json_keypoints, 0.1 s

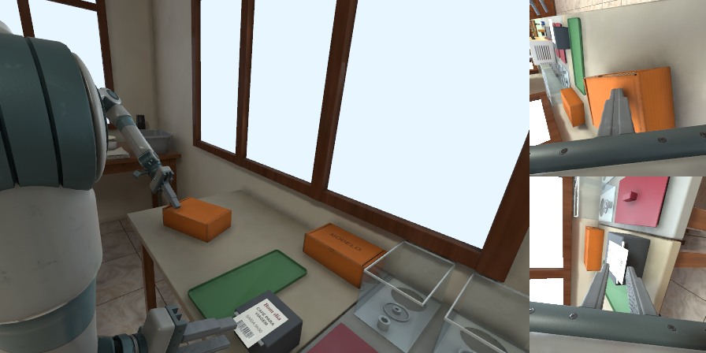R 312 -603 105, 92 -9 -37, -37 4 -93, 30. L 533 15 91, 7 -81 -58, -15 57 -81, 0. Base. Camera 72 -896 556, 70 64 -31, 69 -72 7
{"right": {"points": [201.2, -591.5, 149.7, 321.3, -603.6, 128.0, 302.6, -601.5, 81.6]}, "left": {"points": [524.5, 111.9, 161.1, 531.2, 20.5, 83.0, 534.2, 9.1, 99.2]}, "base": [0.0, 0.0, 0.000]}

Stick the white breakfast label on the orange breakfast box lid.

{"right": {"points": [227.3, -591.5, 118.7, 348.5, -604.9, 105.5, 333.1, -603.2, 57.9]}, "left": {"points": [524.1, 110.4, 156.6, 529.9, 19.4, 78.0, 533.0, 7.9, 94.1]}, "base": [0.0, -0.1, 0.000]}
